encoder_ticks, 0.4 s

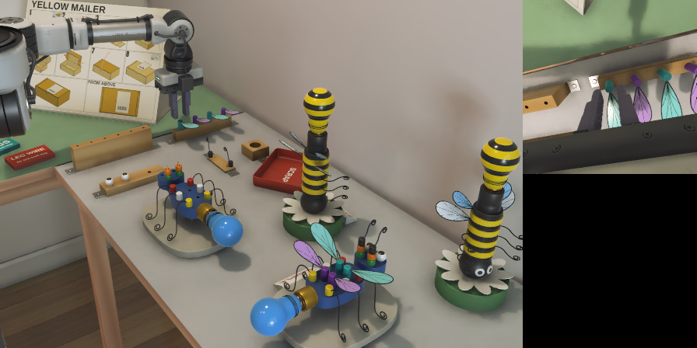R joints -72 88 93 87 -84 -87 78, 742 290 839, 0 8 -100, 100 -6 0, 21. Torso joints 620. Base. Camera 31 -945 1493, 53 68 -51, 79 -62 0
1229,3046,3109,3035,1096,1053,2936,21,620,0,0,2048

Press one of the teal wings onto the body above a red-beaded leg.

1228,3028,3121,3030,1114,1066,2942,21,620,0,0,2048
